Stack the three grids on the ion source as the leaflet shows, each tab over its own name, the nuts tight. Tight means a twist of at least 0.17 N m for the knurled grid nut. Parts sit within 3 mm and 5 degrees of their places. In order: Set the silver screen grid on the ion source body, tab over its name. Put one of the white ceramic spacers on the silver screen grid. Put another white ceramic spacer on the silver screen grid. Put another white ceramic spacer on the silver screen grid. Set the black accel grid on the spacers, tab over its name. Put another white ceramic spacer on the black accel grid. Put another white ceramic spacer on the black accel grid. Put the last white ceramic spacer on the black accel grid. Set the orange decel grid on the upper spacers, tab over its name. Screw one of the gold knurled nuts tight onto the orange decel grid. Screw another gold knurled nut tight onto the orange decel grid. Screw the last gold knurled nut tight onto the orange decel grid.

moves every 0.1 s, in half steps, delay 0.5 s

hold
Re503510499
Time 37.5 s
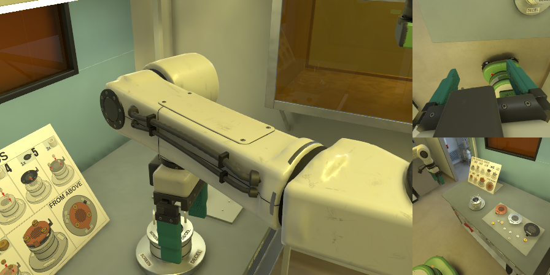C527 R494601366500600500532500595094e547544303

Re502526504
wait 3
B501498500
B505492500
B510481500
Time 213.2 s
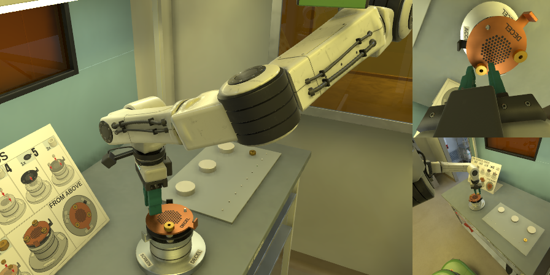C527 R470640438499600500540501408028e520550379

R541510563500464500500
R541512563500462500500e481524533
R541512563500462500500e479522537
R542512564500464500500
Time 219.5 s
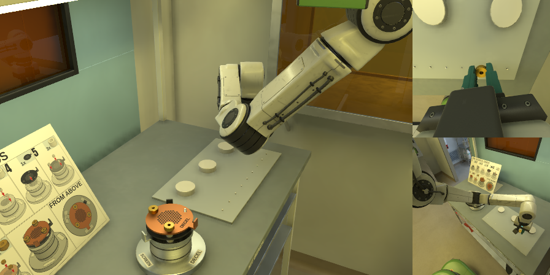C527 R533651536500600501518499598021e524601451

R464486423498464499500e486472425
R464486423498462499500e489472424
R465484424500462500500e496476427
R465484424500462500500e511484429
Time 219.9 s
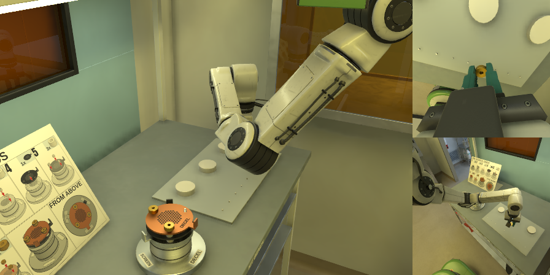C527 R525648519500600501490499599021e525602435

R464484425498464499500e512480432
R464484425498464499500e507472433
R462484424500464500500e515476434
R465484424500462500500e529488438
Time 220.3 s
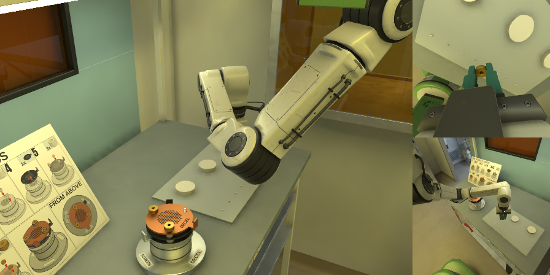C527 R518645503500600500463500593021e523597418

R467484425500462500500e534492446
R464484425500464500500e529484447
R462484424498464499500e516468444
R464484425498464499500e517468447
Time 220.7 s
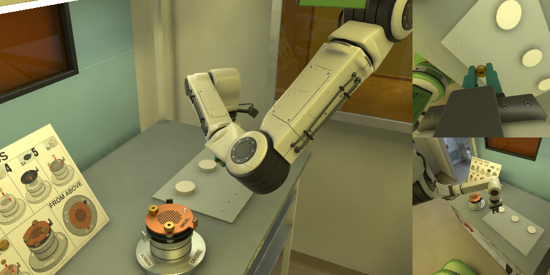C527 R510642486500600500439500579021e526592403

R465486424500464500500e529482454
R464486425500462500500e534490460
R464488425500462500500e535492467
R464496425500464500500e534496472
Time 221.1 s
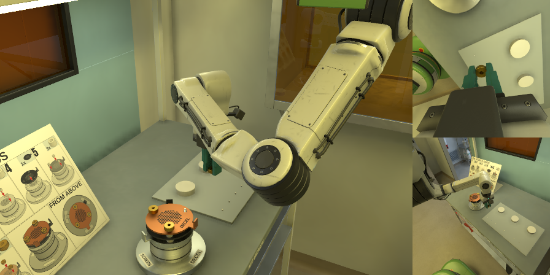C527 R502638470500600501419499559021e532588391

R467508429499466502500e534500476
R476526447499474502500e527506487
R487536468500484500500
R494526487
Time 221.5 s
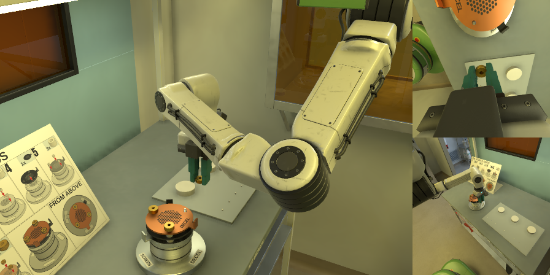C527 R495635453500600500406500534021e539585382

hold
R500500500
hold
R500500500
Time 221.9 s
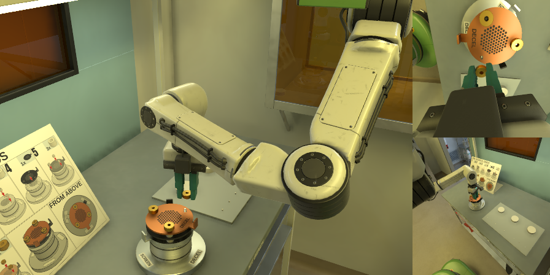C527 R489639440500600500401500513021e546586379

R500504500
R500508500500498500500
R500510500
R500510500
R500506500
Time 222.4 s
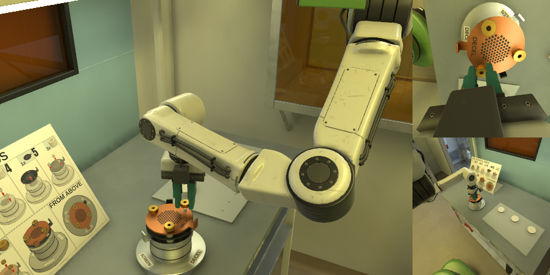C527 R488641439500600500401500511021e546587379

hold
hold
R500496500
R500488500
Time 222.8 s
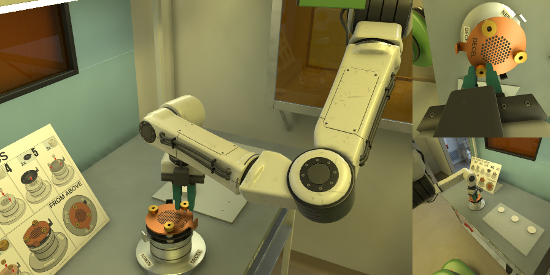C527 R488643439500600501401500510021e546587380

R502488501
hold
R500498500
hold
R500500500
R500504500
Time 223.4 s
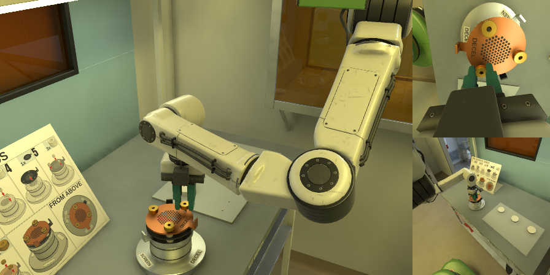C527 R488641439500600500401500510021e546587380

R500508500
R500510500
R500510500
R500506500
hold
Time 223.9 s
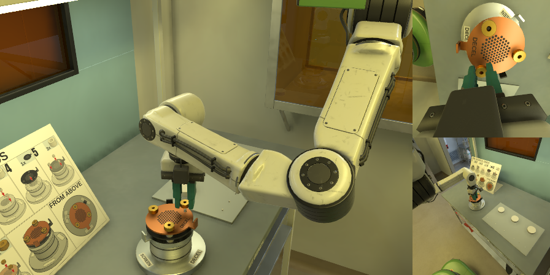C527 R488642439500600500401500510021e546587380

hold
R500496500
R500488500
R500488500
R502494501498502499500
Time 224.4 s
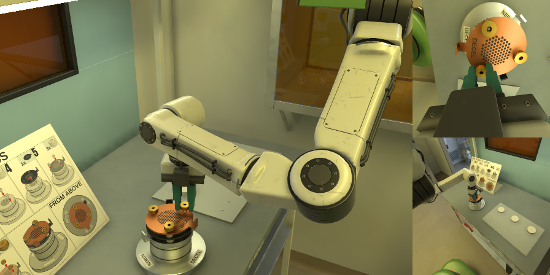C527 R488643439500600501401500510021e547588380

hold
R500500500500500500500
hold
R500504500
R500508500
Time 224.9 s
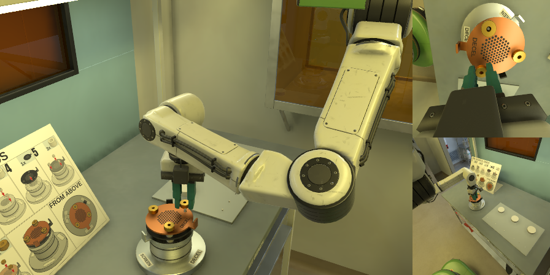C527 R488641439500600500401500511021e546587380

R500510500
R500510500
hold
hold
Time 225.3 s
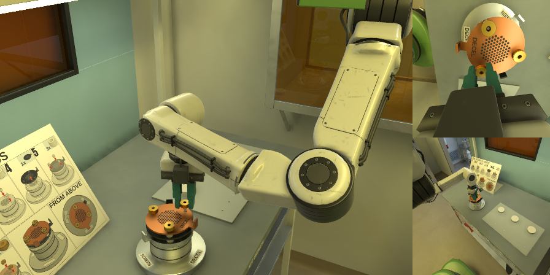C527 R488642439500600500401500511021e546587380

R500498500
R500488500e497492493
Re497492493
R502494501
hold
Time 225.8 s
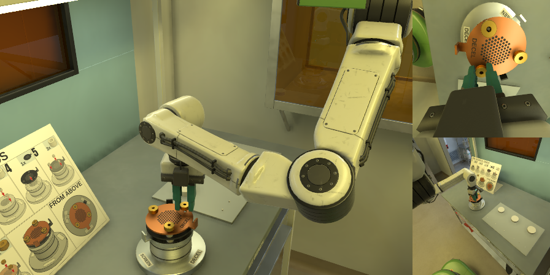C527 R488643439500600500401500511021e546588380

R500498500
hold
R500504500502500501500
R501508503
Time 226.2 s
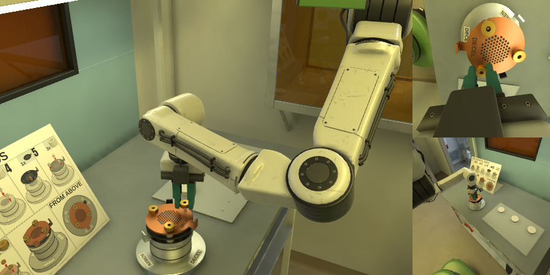C527 R488641439500600500401500511021e546587380

R501510503
R500510500
R500506500
hold
hold
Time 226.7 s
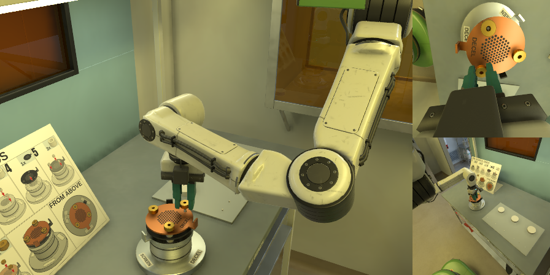C527 R488642439500600501401500511021e546587380

R500500500499546502500
R500500500499592502500e474454477
R500500500500610500500
R500500500500610500500
R500500500499612502500e468446483
